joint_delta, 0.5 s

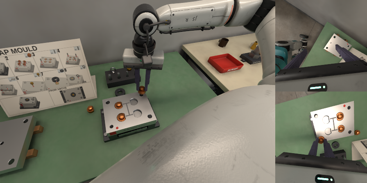R joints 106 58 -105 118 -83 85 -82, 400 -248 149, 0 0 -100, 63 77 0, 23. L joints 150 65 -133 115 115 -93 -27, 370 330 271, 0 0 -100, 93 36 0, 128. Torso joints 363. Base. Head -34 50. Camera 133 -43 527, 53 -36 -77, -56 -83 0

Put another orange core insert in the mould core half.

R499443515617502482309477 L501499501500501499500500 T499 E501500
